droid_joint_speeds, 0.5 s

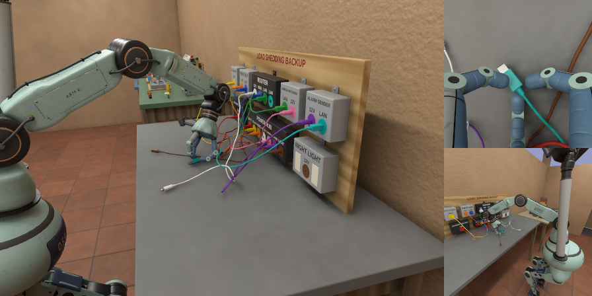R joints -26 51 61 -12 92 -10, 452 191 10, -42 -36 -83, 63 54 -56, 24, tips 0 -21 132, 16 9 131, -17 9 132. Torso joints 171. Base. Camera 315 -786 424, 22 91 -35, 97 -25 -4

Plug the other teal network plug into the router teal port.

[0.03, 0.00, -0.01, -0.01, 0.00, -0.03, 0.86, 0.000, -0.004, 0.002, 0.003, 0.004, 0.006, -0.005, 0.004, 0.004, 0.000, 0.000, 0.000, 0.000]
